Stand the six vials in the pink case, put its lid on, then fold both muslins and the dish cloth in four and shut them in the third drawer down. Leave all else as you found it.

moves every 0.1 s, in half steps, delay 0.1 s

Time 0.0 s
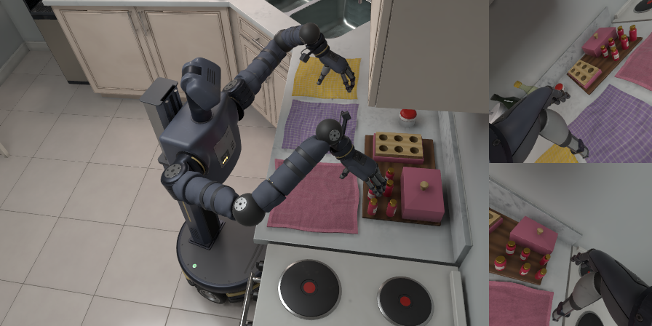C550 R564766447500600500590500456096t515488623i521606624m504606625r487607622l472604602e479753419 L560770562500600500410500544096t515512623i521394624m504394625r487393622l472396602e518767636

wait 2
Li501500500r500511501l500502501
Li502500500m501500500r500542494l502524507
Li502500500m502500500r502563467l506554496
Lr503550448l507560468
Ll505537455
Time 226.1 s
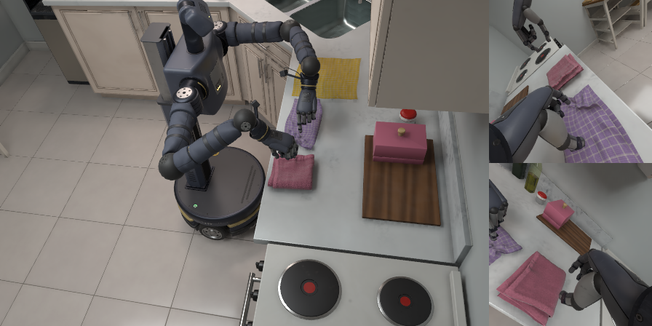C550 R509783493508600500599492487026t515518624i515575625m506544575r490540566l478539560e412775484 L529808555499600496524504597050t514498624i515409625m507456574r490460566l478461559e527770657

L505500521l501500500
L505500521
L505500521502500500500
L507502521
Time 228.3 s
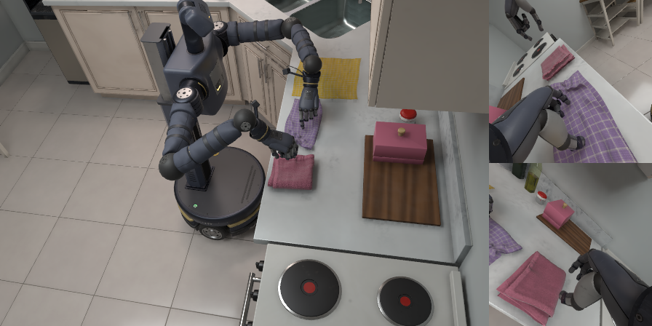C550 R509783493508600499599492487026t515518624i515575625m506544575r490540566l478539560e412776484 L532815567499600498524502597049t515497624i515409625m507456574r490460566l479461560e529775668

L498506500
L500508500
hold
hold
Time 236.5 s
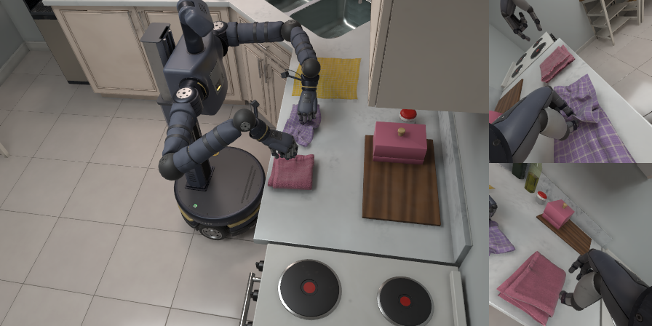C550 R509783493509600499599491487026t515518624i515575625m506544575r490540566l478539560e412776484 L531816563499600498524502597000t515466624i517451625m506455563r490457556l478458551e528775665

L500470500t502478492
L500468500i504519491
L500468500
L500468500i504520491
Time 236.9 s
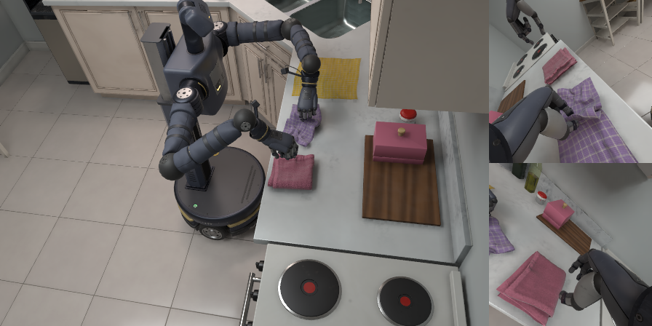C550 R509783493508600499599492487026t515518624i515575625m506544575r490540566l478539560e412776484 L531810563500600499524501597000t515465624i517451625m506455563r490457556l478458551e528773664

L500468500
L500468500
L500470498t502475491i504521489
L499470496e495478497
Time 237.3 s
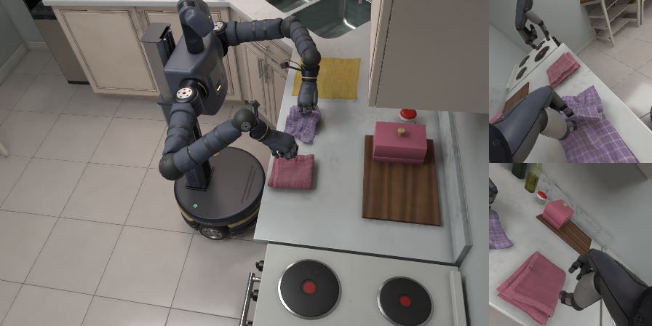C550 R509783493508600499599492487026t515518624i515575625m506544575r490540566l478539560e412776484 L531803563500600499524501597000t515466624i517452625m506455563r490457556l478458551e528770663

L499470496
L499470496i504522489
L499470494
L501470494
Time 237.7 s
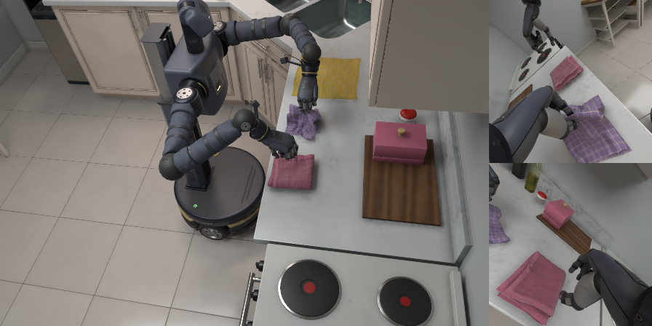C550 R509783493508600500599492487026t515518624i515575625m506544575r490540566l478539560e412776484 L531797562500600499524501597000t515465624i517451625m506455563r490457556l478458551e527765662

L501470494
L499470490
L498472488
L498474488
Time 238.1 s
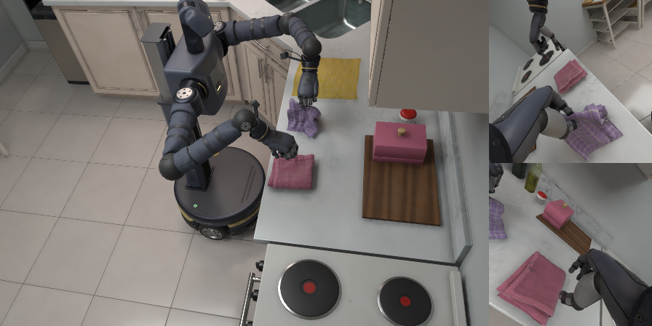C550 R509783493508600499599492487026t515518624i515575625m506544575r490540566l478539560e412776484 L531790560499600499524501597000t515465624i517451625m506455563r490457556l478458551e526762659

L498476486
L498478486
L498482486
L499486490
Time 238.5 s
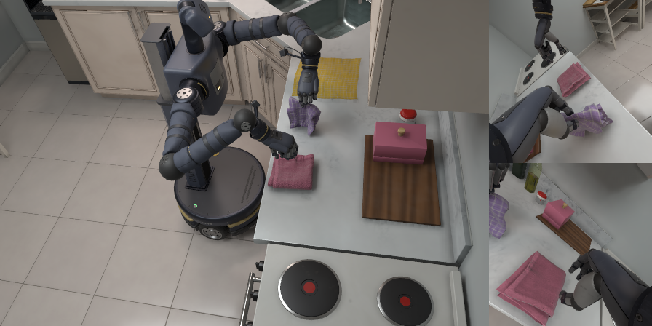C550 R509783493508600499599492487026t515518624i515575625m506544575r490540566l478539560e412776484 L531785558499600499524501597000t515465624i517451625m506455563r490457556l478458551e524760655

L499492494
L500496498
hold
hold
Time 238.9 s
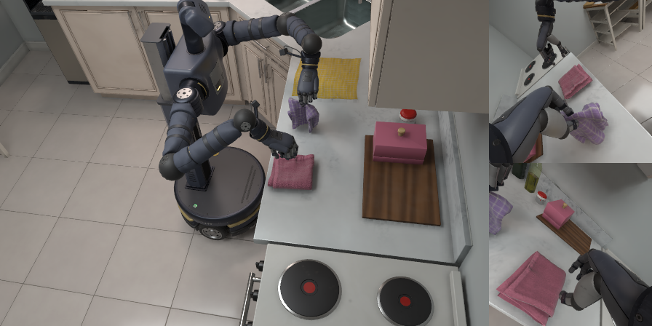C550 R509783493508600499599492487026t515518624i515575625m506544575r490540566l478539560e412776484 L530783556499600499524501597000t515465624i517451625m506455563r490457556l478458551e523759653

L500500500
hold
hold
hold
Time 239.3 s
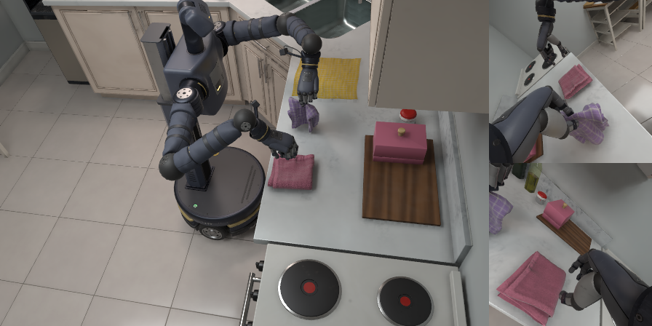C550 R509783493508600500599492487026t515518624i515575625m506544575r490540566l478539560e412776484 L530783556500600499524501597000t515465624i517451625m506455563r490457556l478458551e523759653

hold
hold
hold
hold
